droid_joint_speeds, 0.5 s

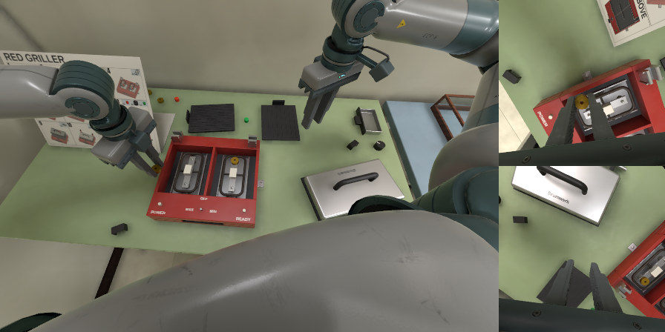R joints 85 64 -73 139 -82 100 64, 407 -300 188, 0 0 -100, -19 98 0, 30. L joints 99 38 -104 132 89 -79 145, 442 146 116, 1 0 -100, 78 -62 0, 23. Torso joints 739. Base. Camera 118 -22 586, 46 -15 -87, -32 -95 0

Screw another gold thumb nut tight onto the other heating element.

[0.00, 0.00, 0.00, 0.00, 0.00, 0.00, 0.00, 0.76, -0.15, -0.26, -0.05, 0.02, -0.20, 0.04, 0.35, 0.89, 0.000, 0.000, 0.000, 0.000]
